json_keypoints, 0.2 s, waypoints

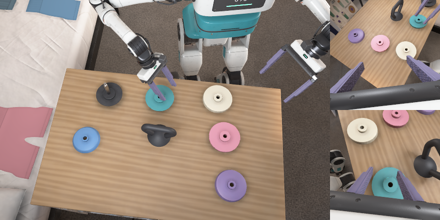R 366 -299 73, 34 40 -85, 76 -65 0, 71. L 465 88 241, 25 -52 -82, -90 -44 0, 128. Camera 920 -370 1229, -37 4 -93, 11 99 0
{"right": {"points": [324.4, -347.9, 174.3, 330.8, -269.8, 72.6, 400.5, -329.1, 72.5]}, "left": {"points": [435.6, 150.6, 339.2, 398.9, 56.0, 241.3, 532.0, 120.8, 240.8]}}

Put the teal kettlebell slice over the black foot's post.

{"right": {"points": [317.8, -377.4, 174.3, 330.4, -300.0, 72.6, 395.1, -364.6, 72.5]}}
